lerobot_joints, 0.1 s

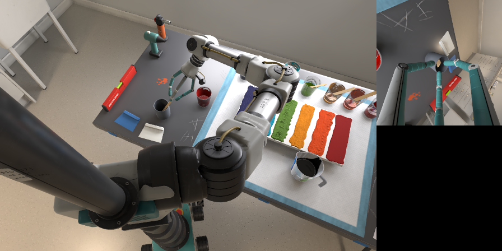R joints 65 44 -81 87 111 -70 -56, 534 -116 134, -24 58 -78, 11 82 57, 28, tips 0 -20 199, 18 10 200, -18 10 200. Torso joints 467. Base. Camera -122 -148 1082, 46 -2 -89, -13 -99 -5
{"j1.pos": 64.8, "j2.pos": 44.4, "j3.pos": -80.6, "j4.pos": 86.8, "j5.pos": 110.6, "j6.pos": -70.1, "j7.pos": -55.7, "grip.pos": 16, "thumb_x.pos": 0.0, "thumb_y.pos": -19.9, "thumb_z.pos": 199.5, "index_x.pos": 17.9, "index_y.pos": 10.4, "index_z.pos": 199.5, "middle_x.pos": -17.9, "middle_y.pos": 10.4, "middle_z.pos": 199.5, "t1.pos": 467.1, "forward.pos": 0.0, "left.pos": 0.0, "turn_left.pos": 0.0}

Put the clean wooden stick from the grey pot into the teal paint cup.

{"j1.pos": 63.5, "j2.pos": 43.4, "j3.pos": -81.0, "j4.pos": 86.8, "j5.pos": 109.5, "j6.pos": -68.5, "j7.pos": -55.3, "grip.pos": 11, "thumb_x.pos": 0.0, "thumb_y.pos": -14.9, "thumb_z.pos": 199.5, "index_x.pos": 13.9, "index_y.pos": 7.4, "index_z.pos": 199.5, "middle_x.pos": -13.9, "middle_y.pos": 7.4, "middle_z.pos": 199.5, "t1.pos": 467.2, "forward.pos": 0.1, "left.pos": 0.0, "turn_left.pos": 0.0}
